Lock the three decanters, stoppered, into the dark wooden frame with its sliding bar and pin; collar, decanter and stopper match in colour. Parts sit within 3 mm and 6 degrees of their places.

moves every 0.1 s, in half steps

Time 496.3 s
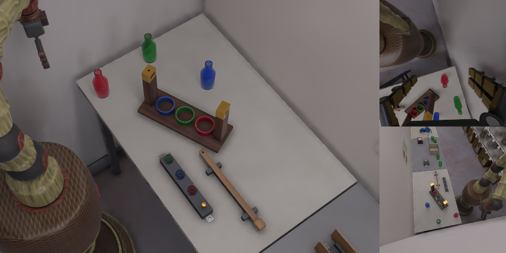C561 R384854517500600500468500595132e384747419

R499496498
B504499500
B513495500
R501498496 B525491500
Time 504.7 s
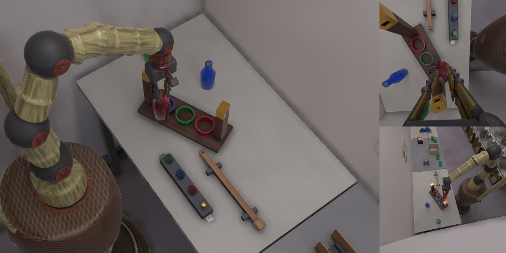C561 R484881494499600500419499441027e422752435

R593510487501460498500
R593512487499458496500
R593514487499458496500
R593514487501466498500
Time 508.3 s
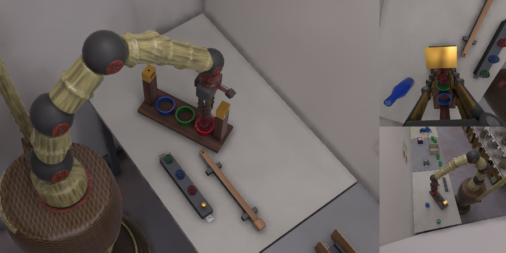C561 R521899490501600500450501414027e450765447

hold
hold
hold
hold
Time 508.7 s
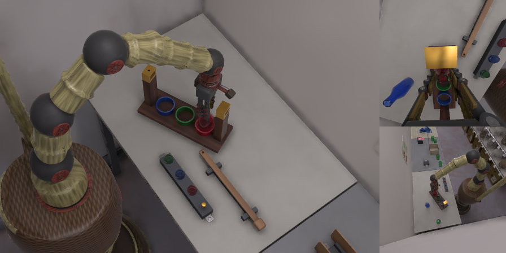C561 R521900490500600500450500414039e451765447

hold
hold
R499494496
R499488496
R499478498
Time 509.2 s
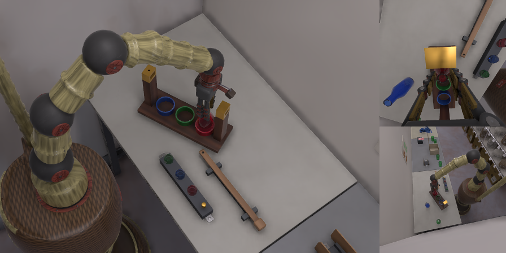C561 R521899490500600500450500414039e450764447

R499468498
R498464501
R499464518
R500470542500500500510
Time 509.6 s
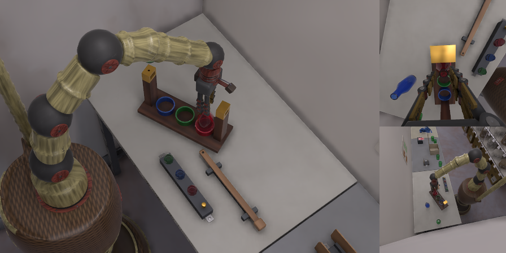C561 R521892492501600500450501414039e448763446

R503474576
R504480601
R507488614
R510496615
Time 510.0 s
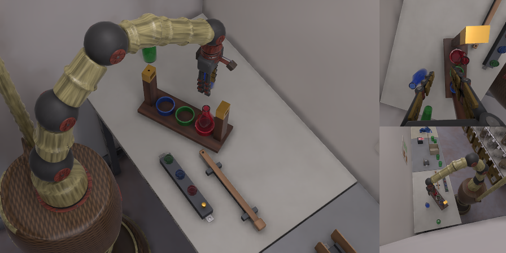C561 R522889513500600499450500414049e450766455

R509506615
R507512614502502501500
R501516606
R500518594
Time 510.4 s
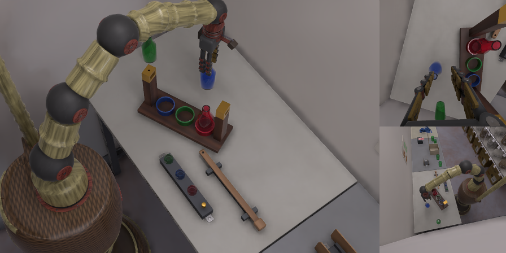C561 R524892536500600499449499414049e456775468

R498520564
R498522535
R499514510
R498506499
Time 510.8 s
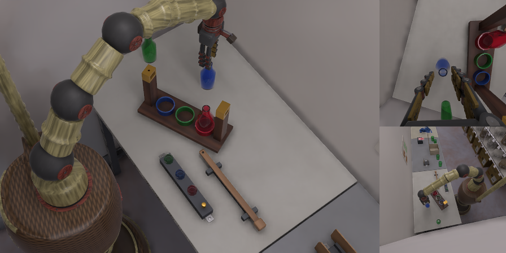C561 R524897543500600499449499414049e458781475

R499500498
hold
hold
hold
hold
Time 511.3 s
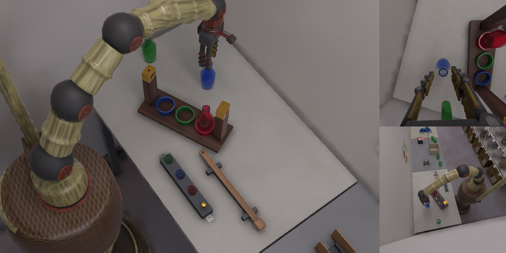C561 R523897543500600500449500414049e458781475

R499506496
R497518495
R497532495
R499538498500500500469
